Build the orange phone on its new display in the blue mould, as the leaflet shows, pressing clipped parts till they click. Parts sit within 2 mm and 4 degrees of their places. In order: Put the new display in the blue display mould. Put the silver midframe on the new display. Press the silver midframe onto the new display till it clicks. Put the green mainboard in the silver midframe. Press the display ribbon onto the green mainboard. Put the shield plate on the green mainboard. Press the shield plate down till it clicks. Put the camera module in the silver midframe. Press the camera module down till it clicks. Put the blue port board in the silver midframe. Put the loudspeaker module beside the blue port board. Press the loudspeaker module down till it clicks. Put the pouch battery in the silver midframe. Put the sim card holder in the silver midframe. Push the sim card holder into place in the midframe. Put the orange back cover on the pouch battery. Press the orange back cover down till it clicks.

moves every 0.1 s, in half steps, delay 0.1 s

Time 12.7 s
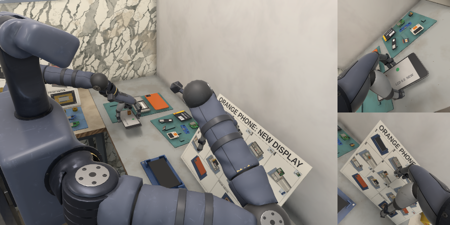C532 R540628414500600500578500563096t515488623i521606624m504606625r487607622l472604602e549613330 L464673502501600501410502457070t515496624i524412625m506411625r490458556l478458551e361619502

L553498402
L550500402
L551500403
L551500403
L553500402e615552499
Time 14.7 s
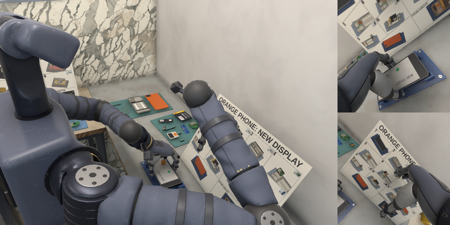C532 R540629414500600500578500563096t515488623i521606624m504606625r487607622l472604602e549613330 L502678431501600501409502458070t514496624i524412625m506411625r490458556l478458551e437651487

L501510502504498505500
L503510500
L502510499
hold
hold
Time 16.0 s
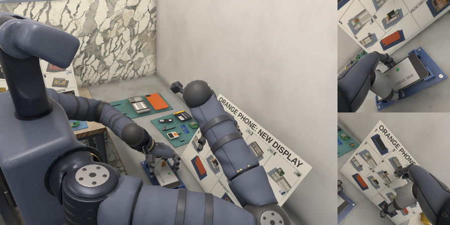C532 R540629414500600500578500563096t515488623i521606624m504606625r487607622l472604602e549613330 L502680431499600502409501457075t514499624i524410625m506409625r490458556l478458551e437652486

Lt500505500i500494500m500494500r500500503l500501504
Lt501503500r500501504l500501503
Lm500498500r500502507l501502506
Lr500501504l500501503
L498496501r500500504
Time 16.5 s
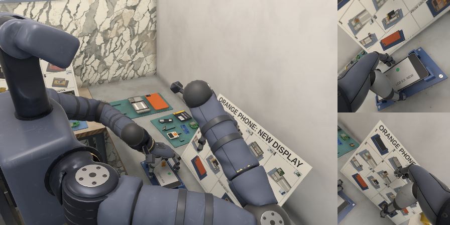C532 R540629414500600500578500563096t515488623i521606624m504606625r487607622l472604602e549613330 L502680431499600502409501458085t515503624i524404625m506404625r490459562l479460556e437652486

L497480505r500500502l500500502
L494462518r500500502
L486460549r500500502
L477468581r500500502l501500502
L471482599e417468560
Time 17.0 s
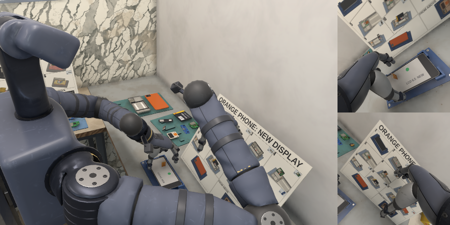C532 R540629413500600500578500563096t515488623i521606624m504606625r487607622l472604602e549613330 L499672441499600503410501457085t515503624i524404625m506404625r490459565l478461558e431648492

L472494603r500501501
L472498603
L473500600498500501500
L473500600
L472500603
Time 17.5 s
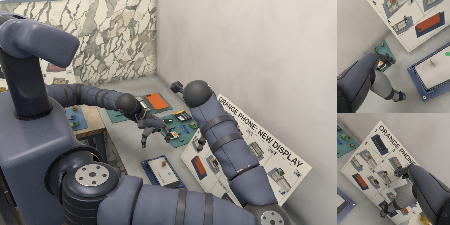C532 R540629414500600500578500563096t515488623i521606624m504606625r487607622l472604602e549613330 L492672468499600502409500458085t515503624i524404625m506404625r490460566l479461559e406640504

L471500604
L471500601e417462514
L471500601499500498500
L472498603
L471500601
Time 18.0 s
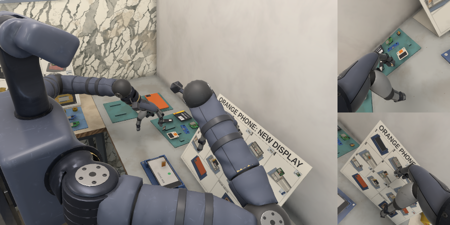C532 R540629414500600500578500563096t515488623i521606624m504606625r487607622l472604602e549613330 L484672496499600501409500458085t515503624i524404625m506404625r490460566l479461559e385631507

L473500600
L473500600
L472498603
L472500603
L472500603
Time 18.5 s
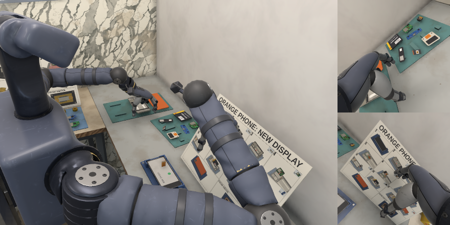C532 R540629414500600500578500563096t515488623i521606624m504606625r487607622l472604602e549613330 L477672523499600501409500458085t515503624i524404625m506404625r490460566l479461559e375626506

L473500600499500498500
L473500600
L471506601
L474512596e511498504
L481524569
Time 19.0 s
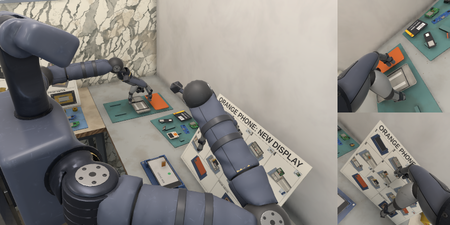C532 R540629414500600500578500563096t515488623i521606624m504606625r487607622l472604602e549613330 L470673550500600500409500458085t515503624i524404625m506404625r490460566l479461559e376625507

L489530539
L495524515
hold
hold
hold
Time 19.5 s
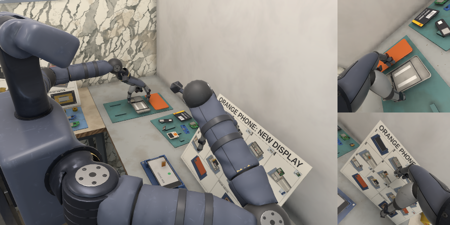C532 R540628414500600500578500563096t515488623i521606624m504606625r487607622l472604602e549613330 L468677555500600500409500458085t515503624i524404625m506404625r490460566l479461559e377626507

L500514497
L500526497
L500526497
L502516499
L502508499
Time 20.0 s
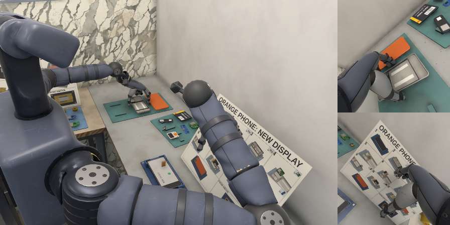C532 R540629414500600500578500563096t515488623i521606624m504606625r487607622l472604602e549613330 L468682555500600500409500458085t515503624i524404625m506404625r490460566l479461559e377627507

hold
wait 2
Lt500493500i500506500m500505500
hold
Li500506500m500505500
Lt500495500i500504500m500505500
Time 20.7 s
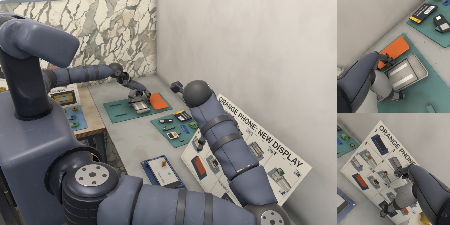C532 R540629414500600500578500563096t515488623i521606624m504606625r487607622l472604602e549613330 L468682555500600500409500458074t515497624i524409625m506408625r490460566l479461559e377628507

Lm500502500
Lt500491501i500504501m500503500r500500498l500500498
Lt500487501i499506501m500504500r500500497
Ll501500497
L500498500t501488500i499507500m500506500r500500497
L500494500r500500497l501500498
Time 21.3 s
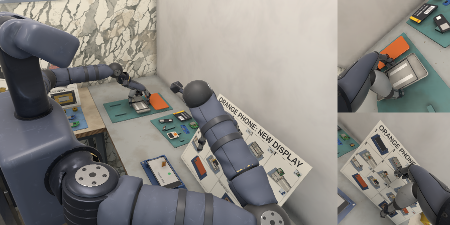C532 R540628414500600500578500563096t515488623i521606624m504606625r487607622l472604602e549613330 L468682555500600500409500458070t515495625i523410626m506410625r490460563l479461557e377627507

L500488500r500500497l500500498
L500478500i500507500r500500497l500500498
L504468486
L511456461r500500497l500499498
L518458435
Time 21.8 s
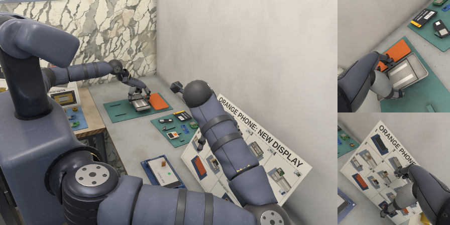C532 R540629414500600500578500563096t515488623i521606624m504606625r487607622l472604602e549613330 L469676551500600500409500458070t515495625i524411625m506410625r491460559l479460554e376625507

L524470411
L528486397m500505499r500499498l500499498
L528494394
L529496393
L528498391r499498499l500499499e515506503
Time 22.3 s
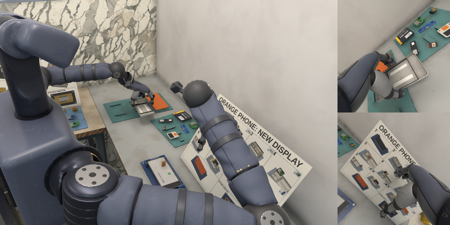C532 R540629414500600500578500563096t515488623i521606624m504606625r487607622l472604602e549613330 L477671525500600501409500458070t515495625i524411625m506411625r491459557l479459551e374625506

L529496393e522508505
L529494393
L529496393
L529498393
L529498393
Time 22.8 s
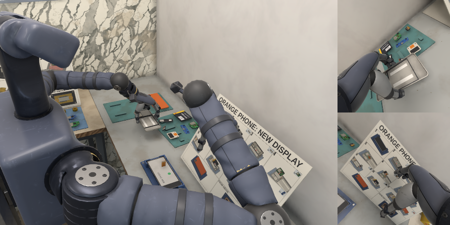C532 R540629414500600500578500563096t515488623i521606624m504606625r487607622l472604602e549613330 L484670496500600500409500458070t515495625i524411625m506411625r490458556l478458551e384630507

L529496393
L529496393
L529496393e587526491
L529496393
L529496393
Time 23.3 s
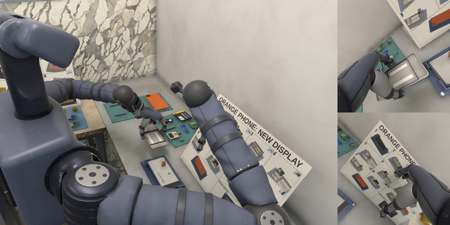C532 R540628414500600500578500563096t515488623i521606624m504606625r487607622l472604602e549613330 L492669468500600500409500458070t515495625i524411625m506411625r490458556l478458551e406638505

L529496393
L529496393
L528498394e603518451
L528500397e598514445
L522502415e578512449
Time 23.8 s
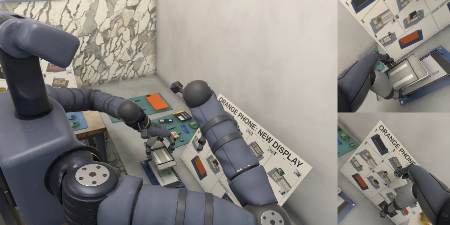C532 R540628414500600500578500563096t515488623i521606624m504606625r487607622l472604602e549613330 L500669439500600500409500458070t515495625i524411625m506411625r490458556l478458551e433644493

L514508443e548512464
L508508469
hold
hold
hold
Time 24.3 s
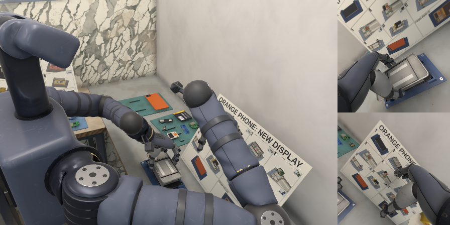C532 R540629414500600500578500563096t515488623i521606624m504606625r487607622l472604602e549613330 L502670431500600500409500458070t515495625i524411625m506411625r490458556l478458551e440646487

hold
L500510500
L500520500497500500500
L500528500
L500532500
L500530500
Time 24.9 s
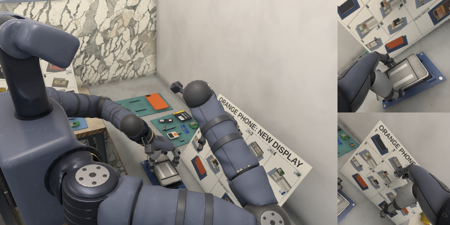C532 R540629414500600500578500563096t515488623i521606624m504606625r487607622l472604602e549613330 L502674431500600499409499458070t515495625i524411625m506411625r490458556l478458551e438649487

L500520500498500501500
L500508500
L500502500
hold
hold
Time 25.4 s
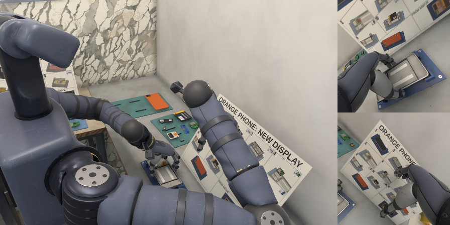C532 R540629414500600500578500563096t515488623i521606624m504606625r487607622l472604602e549613330 L502678431499600498409499458072t515497624i524411625m506410625r490458556l478458551e437650487

Lt500494500i500503500m500502500
Lt500501500i500501500m500501500
Lt500502500i500498500m500498500
Lt500503500i500497500m500497500
Lt500503500i500496500m500496500
Lt500503500i500496500m500496500
Lr500500503l500502503
Lr500501504l500501503
L500496500t500501500r500502508l501502506
